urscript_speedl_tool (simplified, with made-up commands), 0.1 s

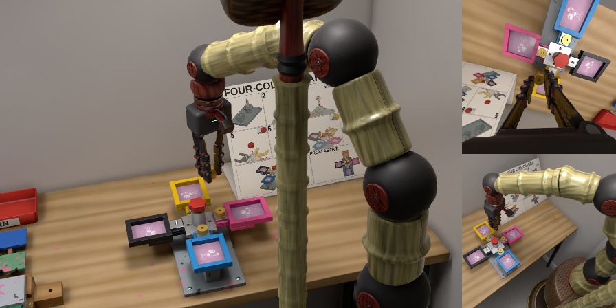R -90 880 1303, -4 100 6, -84 0 -54, 22. Camera 1059, -3 54 84, 100 5 0

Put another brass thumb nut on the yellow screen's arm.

speedl(in_tool([-0.047, 0.119, 0.099, -0.01, 0.15, 0.02]), a=5)
rq_move(230)
